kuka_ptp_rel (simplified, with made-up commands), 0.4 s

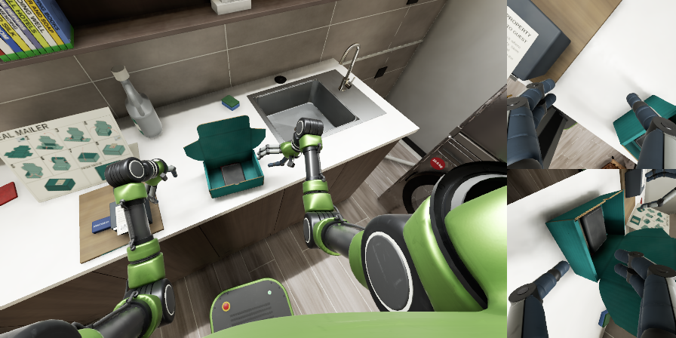R joints 15 18 87 16 -105 -85, 595 -206 1013, 21 79 -57, 15 55 82, 66, tips 0 -42 146, 12 42 147, -12 41 147. L joints 2 8 110 23 -84 136, 563 208 1032, 9 9 -99, 72 -69 0, 104, tips 0 61 145, 12 -60 147, -12 -60 147. Torso joints 749. Base. Camera 102 -19 1742, 53 -14 -84, -26 -97 0

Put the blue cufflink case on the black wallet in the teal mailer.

L: PTP_REL {A1 10.64, A2 -0.50, A3 0.95, A4 -1.74, A5 0.82, A6 2.43}
L: GRIP(104.4)
